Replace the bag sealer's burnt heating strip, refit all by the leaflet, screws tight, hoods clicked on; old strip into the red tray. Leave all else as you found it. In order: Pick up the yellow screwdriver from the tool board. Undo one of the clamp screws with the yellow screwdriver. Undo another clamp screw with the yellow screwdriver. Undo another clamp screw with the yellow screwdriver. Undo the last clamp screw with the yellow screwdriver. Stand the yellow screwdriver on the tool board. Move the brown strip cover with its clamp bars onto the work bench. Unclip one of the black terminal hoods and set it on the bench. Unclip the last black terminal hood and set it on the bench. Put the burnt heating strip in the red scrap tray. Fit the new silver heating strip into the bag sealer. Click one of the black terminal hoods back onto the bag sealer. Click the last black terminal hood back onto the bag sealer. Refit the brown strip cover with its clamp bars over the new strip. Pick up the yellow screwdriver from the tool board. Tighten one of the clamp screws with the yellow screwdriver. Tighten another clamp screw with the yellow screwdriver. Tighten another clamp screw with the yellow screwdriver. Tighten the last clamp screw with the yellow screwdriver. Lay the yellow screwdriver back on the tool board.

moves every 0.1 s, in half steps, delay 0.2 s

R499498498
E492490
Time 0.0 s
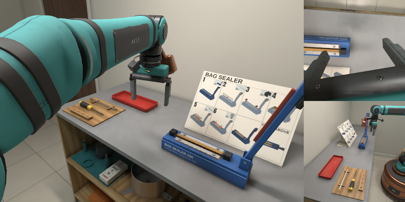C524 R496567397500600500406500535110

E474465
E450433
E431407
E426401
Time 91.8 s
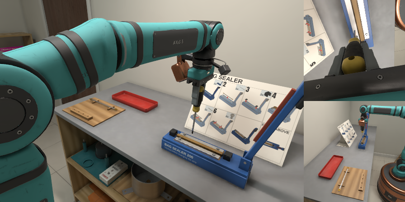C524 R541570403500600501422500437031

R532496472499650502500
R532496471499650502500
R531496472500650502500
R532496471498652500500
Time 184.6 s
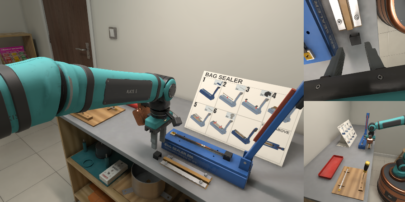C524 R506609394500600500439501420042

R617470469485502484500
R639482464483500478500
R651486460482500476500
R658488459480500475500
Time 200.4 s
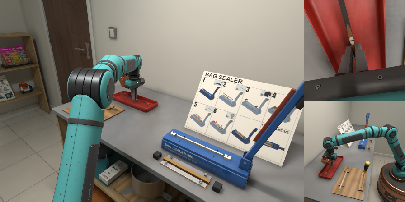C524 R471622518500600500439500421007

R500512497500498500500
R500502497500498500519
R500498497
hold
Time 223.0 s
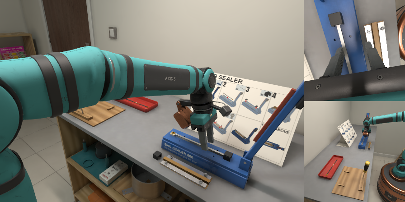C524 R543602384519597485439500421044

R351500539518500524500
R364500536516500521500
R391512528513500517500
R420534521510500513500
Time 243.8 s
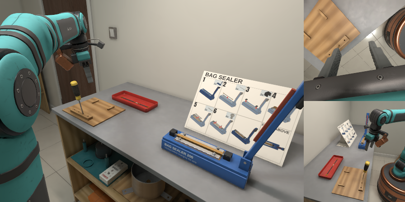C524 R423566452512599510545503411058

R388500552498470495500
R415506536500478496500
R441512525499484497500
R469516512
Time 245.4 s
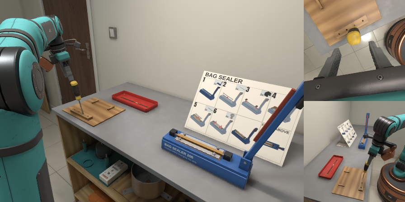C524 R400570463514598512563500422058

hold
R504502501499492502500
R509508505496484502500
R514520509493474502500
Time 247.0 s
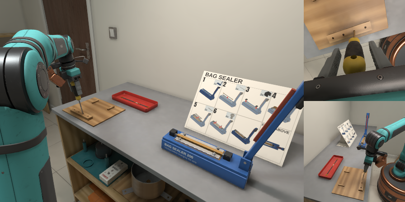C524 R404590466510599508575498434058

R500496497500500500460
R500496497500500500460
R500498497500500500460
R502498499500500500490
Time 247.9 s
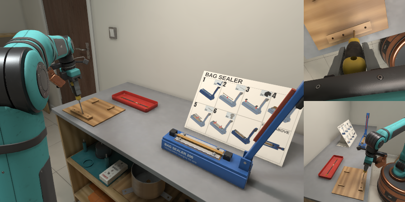C524 R404590466510599508575497434033

hold
R499486496
R499472496
R498450494
R498430494
R500412494
R505400493
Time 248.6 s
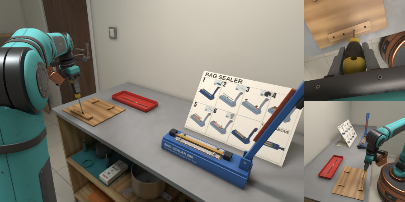C524 R404584466510599508575497434033

R524408485501502502500
R546424473501504502500
R579452457500510503500
R607472443500512503500
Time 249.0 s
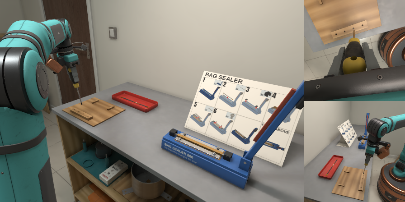C524 R406570464510599508575498434033

R628488433498516504500
R639494423498516504500
R645496422499518504500
R647496420499518504500
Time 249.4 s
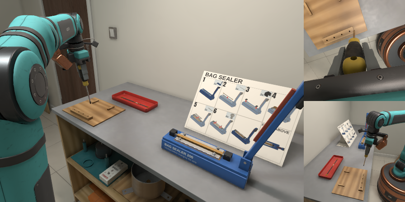C524 R425567455508599507570500428033

R647496421497518503500
R648496420497518503500
R648496420497518503500
R648496421498518503500
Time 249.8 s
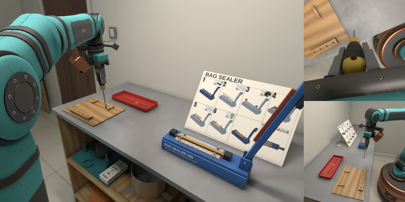C524 R448567443505600505562501422033

R649498419498518503500
R648498421498518503500
R649498420496518502500
R648496422496518502500
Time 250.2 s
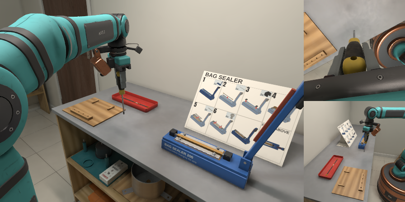C524 R472567430503600504554502416033

R648496422496518502500
R649498422496518502500
R648498421497518501500
R646498422497518501500
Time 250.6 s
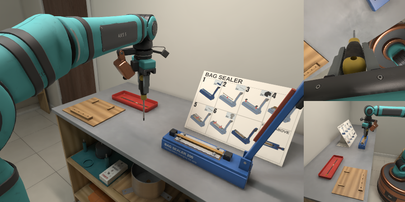C524 R496567418501600502546502411033

R638498426497518501500
R624498433496516500500
R595500449496512500500
R566502464
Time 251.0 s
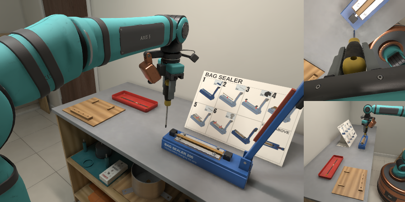C524 R518567406499600501537501407033

R536506479498504499500
R517506489
hold
hold
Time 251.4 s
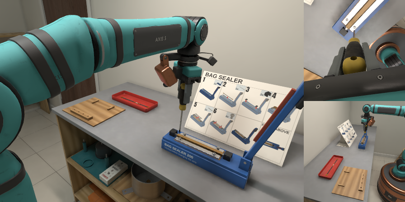C524 R527568402499600500534500406033

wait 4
R496498501
hold
hold
hold
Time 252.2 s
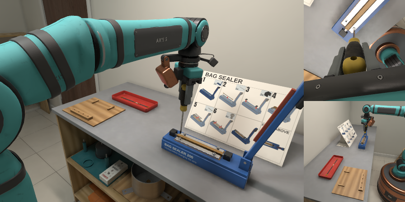C524 R527568402499600500534500406033

hold
R497502497500494500500
R497508497500486500500
R497516497501474498500
R498522499501468498500
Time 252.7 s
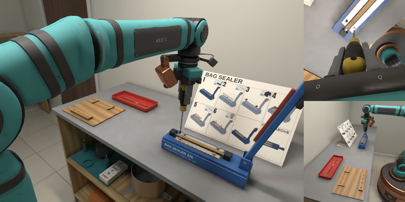C524 R527569402499600500535500406033

R498524499501470498500
R498522499501480498500
R498516499
R498510499
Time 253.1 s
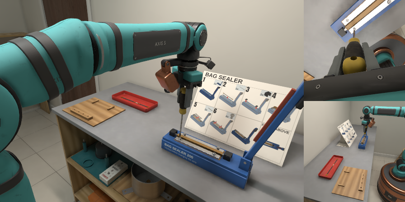C524 R527572402500600500549500413033

hold
R498502499500506500500
R498502499500544500500
R498502499500588500500
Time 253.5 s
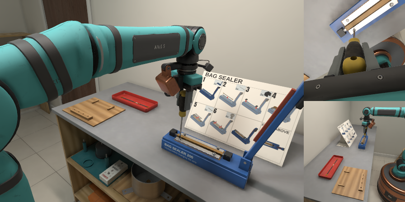C524 R527574402501600500552499414033

R498502499500622500500
R498502499502638501500
R498502498502644500500
R498502498502644500500
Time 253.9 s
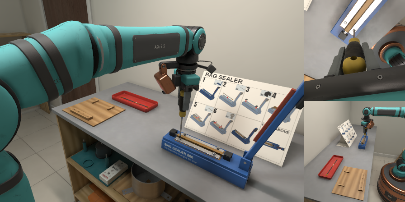C524 R527574402501600499518499402033

R498502498502644500500
R497502499500644500500
R497502500500646500500
R499504499500646500500
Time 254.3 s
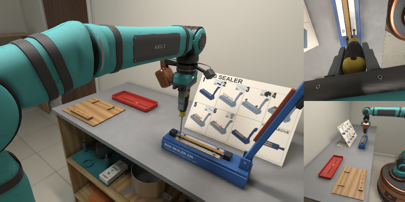C524 R527574402500600499434500425033

R498504499502646501500
R498502499502646501500
R498502500500646500500
R498502500500646500500
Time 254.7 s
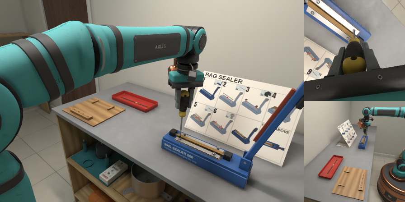C524 R527574402499600499400499496033

R498502501500644500500
R499502498502644499500
R499504498502646499500
R498502499501646498500
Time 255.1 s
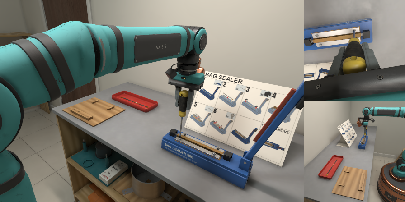C524 R527574402499600499421500561033

R500502500500646500500
R500502500500646500500
R500502500500646500500
R498502498500646500500
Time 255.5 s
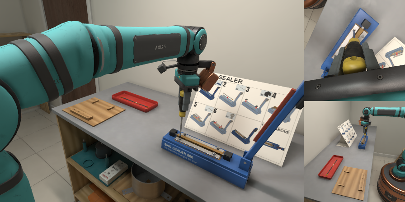C524 R527574402499600500500500600033

R499502498502644499500
R499502498502644499500
R499502498500644500500
R498502499500646500500
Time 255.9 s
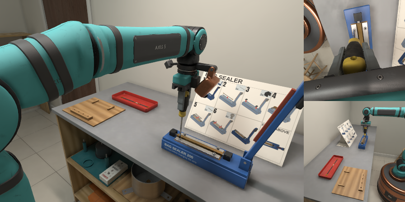C524 R527574402500600501572500569033

R498502499500646500500
R499502498500646500500
R498500498502626500500
R500494498500582500500
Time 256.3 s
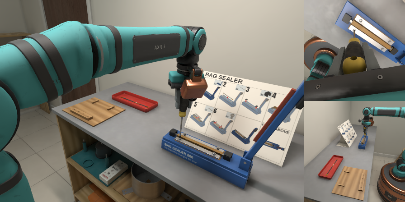C524 R527574402501600500600499496033

R499490498500522500500
R499488498500452500500
R499490498502400499500
R497496499500370500500
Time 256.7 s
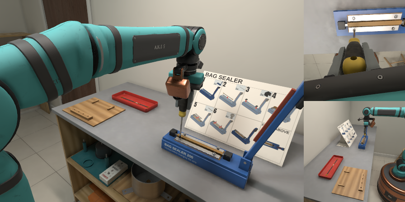C524 R527574402500600500590500457033

R498500499500360500500
R498500500500358500500
R498498500500358500500
R498498499501358498500
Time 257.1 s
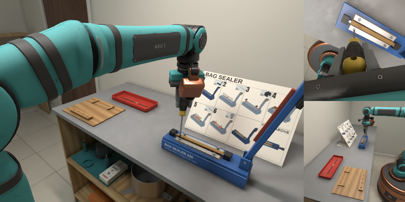C524 R527574402500600500597500525033

R498498499501358498500
R499498499501356499500
R498496497500356500500
R497496499500356500500
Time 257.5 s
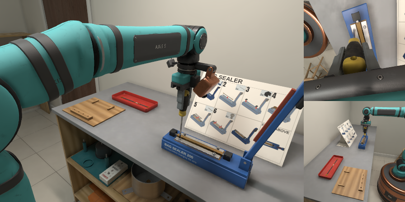C524 R527574402500600500550500587033

R498496498500356500500
R498498498500356500500
R498498498500356500500
R499498497500356500500
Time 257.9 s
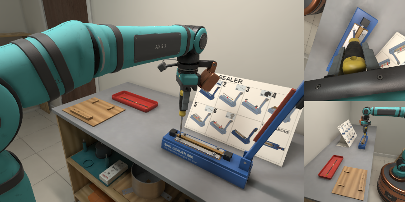C524 R527574402499600500472500596033

R498496499502356501500
R499496499501356501500
R496496498500356500500
R497498497500356500500
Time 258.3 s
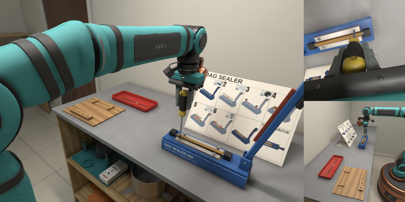C524 R527574402499600500411500546033

R498498498500356500500
R498498498500356500500
R499498498500356500500
R499496497500356500500
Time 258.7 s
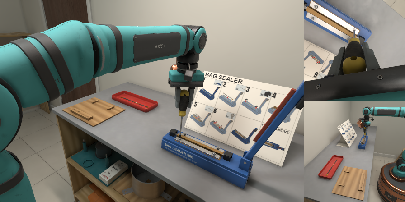C524 R527574402500600499405500467033

R498498499500370500500
R499502499500410500500
R499508498
hold
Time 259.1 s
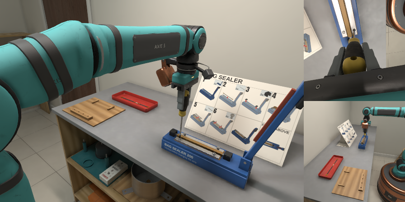C524 R527574402500600500455500411033

hold
hold
hold
R497502499500544500500
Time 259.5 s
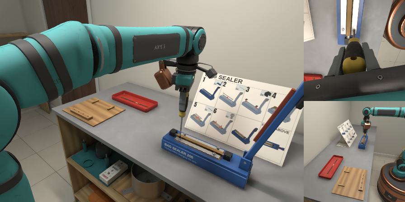C524 R527574401500600500467500406033

R497502499500590500500
R497502499500628500500
R497502499500640500500
R499502498500644500500
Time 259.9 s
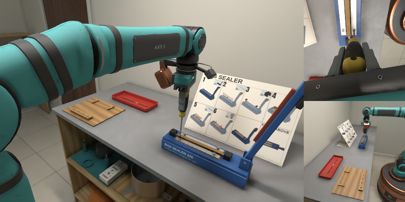C524 R527574402500600499443500418033

R498502499500646500500
R498502499500646500500
R498502499500646500500
R498502500500646500500
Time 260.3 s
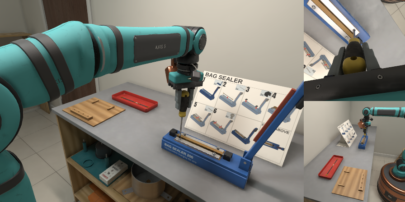C524 R527574402500600499401499483033

R498502498500646500500
R497502499500648500500
R499502498500648500500
R499502499500646500500
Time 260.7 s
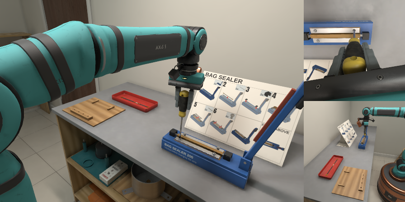C524 R527574402499600499414500551033

R498502499500646500500
R498502499500646500500
R498502500500646500500
R498502498500646500500
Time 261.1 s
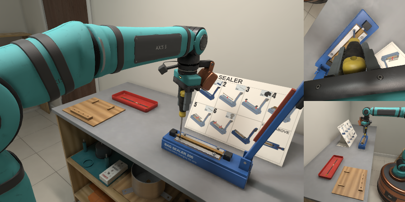C524 R527574402499600500487500599033

R498502498500646500500
R499502498500646500500
R499502498500646500500
R499502499500648500500
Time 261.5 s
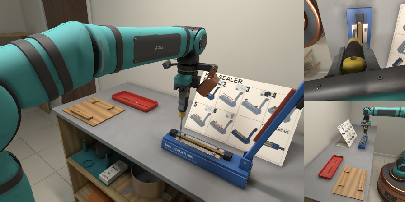C524 R527574402500600501563500578033

R498502499500648500500
R499502497500646500500
R498502498500644500500
R498496498500610500500
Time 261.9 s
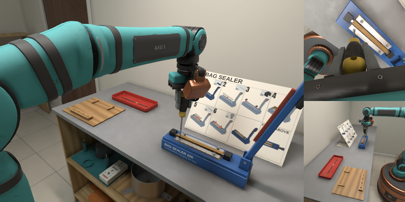C524 R527574402500600500600500508033

R498490498500564500500
R499488498500492500500
R499488498500430500500
R499494498500384500500
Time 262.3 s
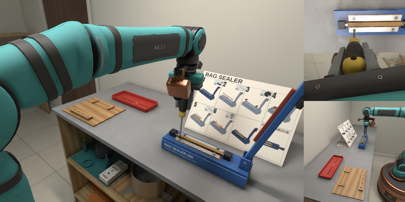C524 R527574402501600500589499454033

R497498499500364500500
R498500498500358500500
R498500498500358500500
R498498500500358500500
